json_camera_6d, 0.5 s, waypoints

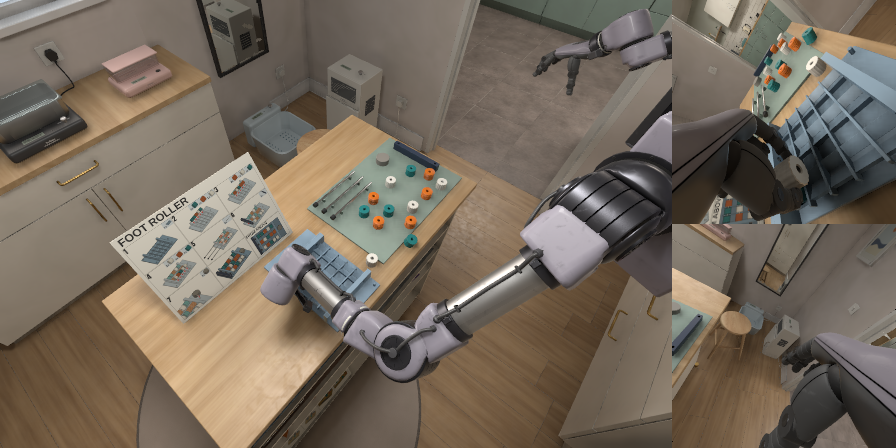R 657 -431 1092, 0 58 81, -50 -70 50, 96, tips 15 -12 123, 26 105 124, 5 106 125, -16 106 122, -40 102 103. L -102 144 1028, -25 37 90, -56 70 -44, 19, tips 15 -23 124, 22 -68 126, 5 -45 66, -12 -41 59, -27 -39 54. Base. Camera 1837, 0 -58 -81
{"right": {"position": [0.657, -0.431, 1.092], "rotation": [-0.863, 0.410, -0.294, -0.504, -0.702, 0.502], "gripper": 0.096, "thumb": [0.015, -0.012, 0.123], "index": [0.026, 0.105, 0.124], "middle": [0.005, 0.106, 0.125], "ring": [-0.016, 0.106, 0.122], "little": [-0.040, 0.102, 0.103]}, "left": {"position": [-0.102, 0.144, 1.028], "rotation": [0.787, 0.616, -0.029, -0.563, 0.698, -0.443], "gripper": 0.019, "thumb": [0.015, -0.023, 0.124], "index": [0.022, -0.068, 0.126], "middle": [0.005, -0.045, 0.066], "ring": [-0.012, -0.041, 0.059], "little": [-0.027, -0.039, 0.054]}, "base": [0.000, 0.000, 0.000]}

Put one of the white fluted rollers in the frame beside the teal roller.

{"right": {"position": [0.658, -0.431, 1.091], "rotation": [-0.863, 0.410, -0.294, -0.505, -0.702, 0.502], "gripper": 0.096, "thumb": [0.015, -0.012, 0.123], "index": [0.026, 0.105, 0.124], "middle": [0.005, 0.106, 0.125], "ring": [-0.016, 0.106, 0.122], "little": [-0.040, 0.102, 0.103]}, "left": {"position": [-0.098, 0.162, 1.047], "rotation": [0.765, 0.643, 0.045, -0.566, 0.703, -0.430], "gripper": 0.004, "thumb": [0.015, -0.029, 0.123], "index": [0.022, -0.063, 0.125], "middle": [0.005, -0.044, 0.066], "ring": [-0.012, -0.041, 0.059], "little": [-0.028, -0.039, 0.053]}, "base": [0.000, 0.001, 0.000]}
